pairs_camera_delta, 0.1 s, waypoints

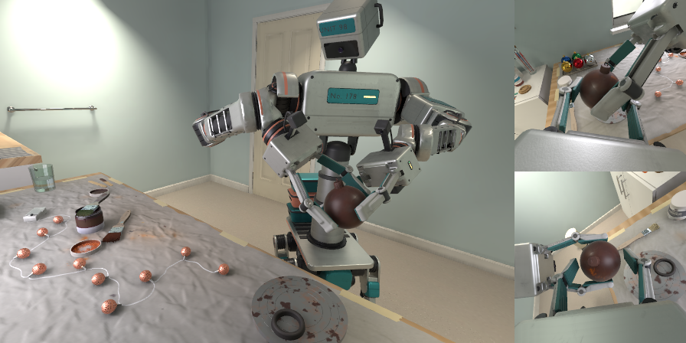R 164 66 482, 64 73 -24, -73 47 -50, 100. L 163 69 481, -74 51 -43, -46 9 88, 77. Camera 443, 3 -96 -28

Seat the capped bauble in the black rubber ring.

R: position x=+2 y=+2 z=-1 rotation rx=-0.2 ry=+0.1 rz=+0.1 | L: position x=+1 y=+0 z=+1 rotation rx=-0.3 ry=+0.5 rz=-0.1 grip=-10
